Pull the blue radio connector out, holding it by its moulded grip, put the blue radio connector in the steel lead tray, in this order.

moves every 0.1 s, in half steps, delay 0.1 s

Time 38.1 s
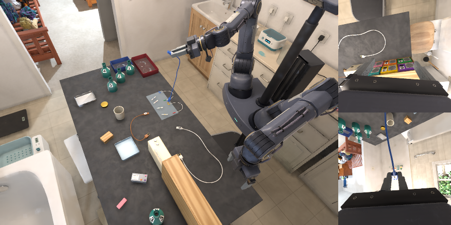C551 R511641457409542501499500400017e611610519 L579694332500600500526500404110e643618374

B511485503
B517478505
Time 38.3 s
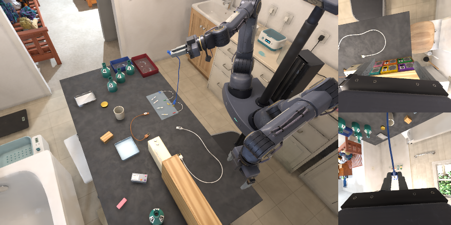C551 R510641457409542501499500400017e610610520 L578694333500600500526500404110e642618375

B522472506
B526466507
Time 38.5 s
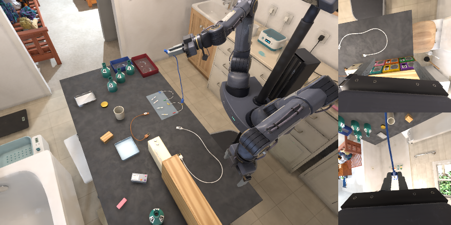C551 R506641460409542501499500400017e605610523 L574694336500600500527500404110e638618378

B530460508
B535454509
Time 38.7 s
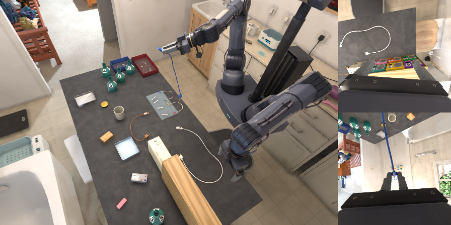C551 R498641464409542500500500400017e597610528 L568694341500600500528500404110e632618384

B538452510
B541448511
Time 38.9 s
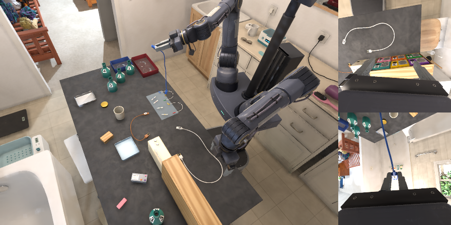C551 R489641469409542498502500400017e587610534 L561694347500600500529500404110e623618391

R503498500 B543445511
B543444511
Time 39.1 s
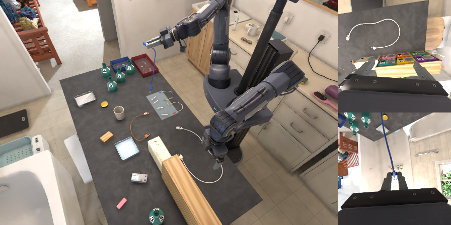C551 R478641475409542497503500400017e574610542 L551694354500600500531500405110e613618398

B543445511
B544444512
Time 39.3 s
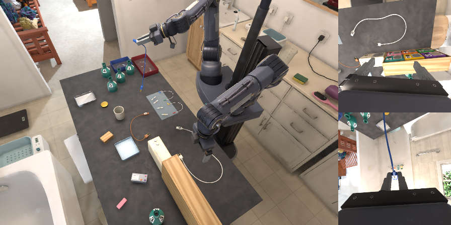C551 R465641481410542496505500400017e561610549 L541694361500600500532500405110e602618407

B543445511
B540448510
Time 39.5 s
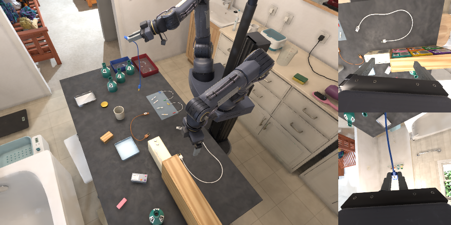C551 R453641487410542494507500400017e547610557 L531694368500600500534500406110e591618415

B538451510
B535455510
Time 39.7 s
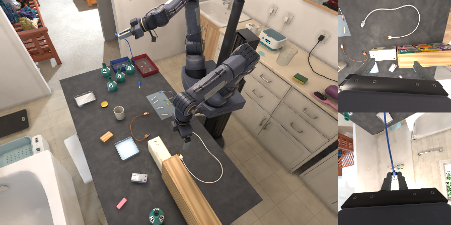C551 R441641492410542493508500400017e535610564 L520694375500600500535500407110e581618423

B530461508
B527465507
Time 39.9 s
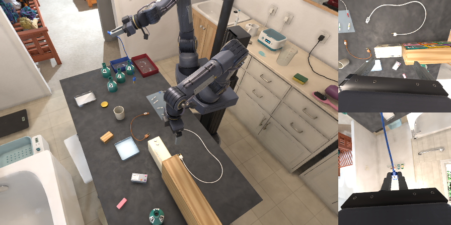C551 R431641497410542491510500400017e524610569 L512694381500600500537500407110e572618429

B522471506
B517478504
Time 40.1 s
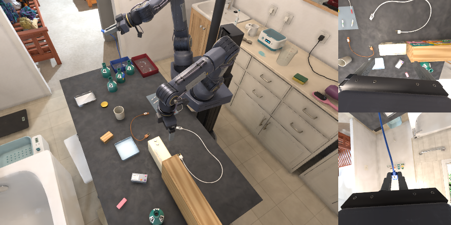C551 R423641500410542490511500401017e515610574 L505694385500600500538500407110e564618434

B511485503
B506493502
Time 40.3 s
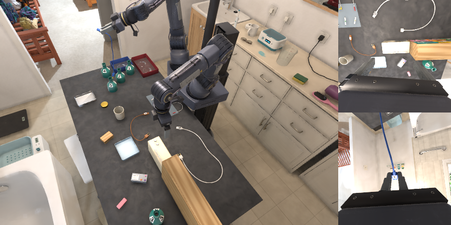C551 R418641503410542490512500401017e509610577 L501694388500600500539500408110e560618437

hold
hold
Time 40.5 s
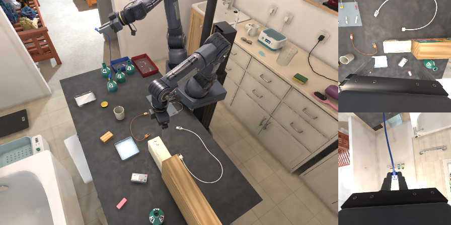C551 R416641503410542489512500401017e507610578 L499694389500600500539500408110e558618439

hold
hold
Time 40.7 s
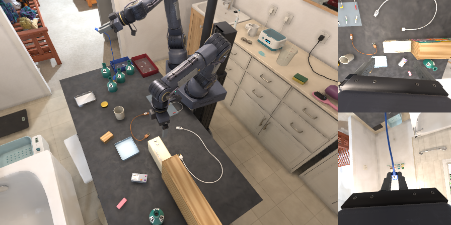C551 R416641503410542489512500401017e507610578 L500694389500600500539500408110e558618438

hold
hold
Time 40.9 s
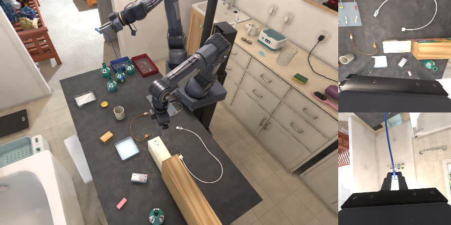C551 R416641503410542489512500401017e507610578 L500694389500600500539500408110e558618438

R503498502
hold
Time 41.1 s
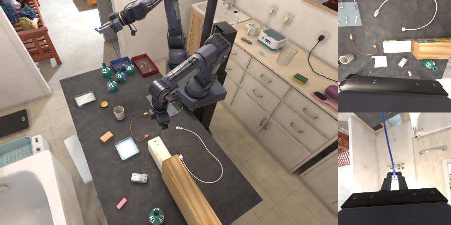C551 R416641503410542489512500401017e507610578 L499694389500600500539500408110e558618438

hold
hold
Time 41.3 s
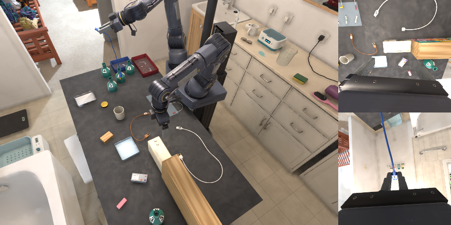C551 R416641503410542489512500401017e507610578 L499694389500600500539500408110e558618438

hold
hold
